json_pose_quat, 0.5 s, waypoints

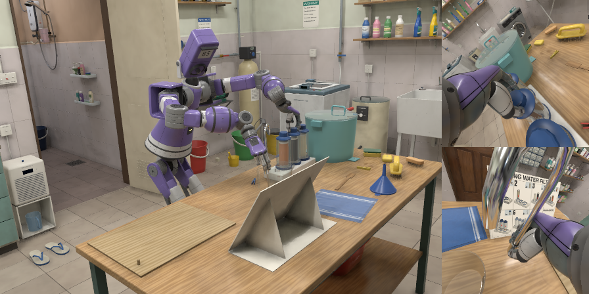R 607 -294 178, 21 18 -96, 60 -80 -1, 12, tips 15 31 124, 24 58 126, 5 57 125, -10 43 56. L 569 169 228, 0 0 -100, -40 -92 0, 37, tips 16 -20 124, 24 -72 125, 6 -73 125, -10 -40 64. Base. Camera 1233 -1778 742, -47 84 -28, 88 48 -5
{"right": {"position": [0.607, -0.294, 0.178], "rotation": [0.051, -0.939, -0.314, -0.131], "gripper": 0.012, "thumb": [0.015, 0.031, 0.124], "index": [0.024, 0.058, 0.126], "middle": [0.005, 0.057, 0.125], "ring": [-0.010, 0.043, 0.056]}, "left": {"position": [0.569, 0.169, 0.228], "rotation": [0.001, 0.979, -0.205, 0.000], "gripper": 0.037, "thumb": [0.016, -0.020, 0.124], "index": [0.024, -0.072, 0.125], "middle": [0.006, -0.073, 0.125], "ring": [-0.010, -0.040, 0.064]}, "base": [0.000, 0.000, 0.000]}

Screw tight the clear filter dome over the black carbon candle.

{"right": {"rotation": [0.053, -0.937, -0.320, -0.127], "gripper": 0.000, "thumb": [0.017, 0.047, 0.119], "index": [0.022, 0.047, 0.121], "middle": [0.006, 0.050, 0.123]}, "left": {"position": [0.568, 0.170, 0.227], "rotation": [0.000, 0.797, -0.603, -0.001], "gripper": 0.022, "thumb": [0.017, -0.042, 0.119], "index": [0.023, -0.060, 0.123], "middle": [0.005, -0.060, 0.121], "ring": [-0.010, -0.041, 0.058]}}
